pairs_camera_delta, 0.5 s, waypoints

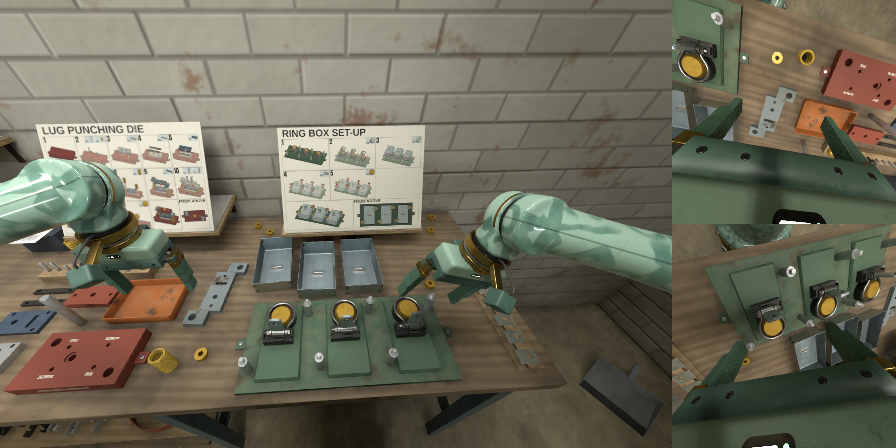R 185 136 451, -34 67 66, -94 -21 -27, 110. L -338 115 435, 0 76 65, -100 5 -5, 110. Base. Camera 571, 0 -76 -65

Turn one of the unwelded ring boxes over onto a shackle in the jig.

R: position x=+14 y=-38 z=-20 rotation rx=-3.1 ry=-18.2 rz=+19.0 | L: position x=+34 y=-24 z=+61 rotation rx=+0.1 ry=-0.1 rz=-1.7 grip=-81 | base forward=+0 left=+0 turn_left=+0.0
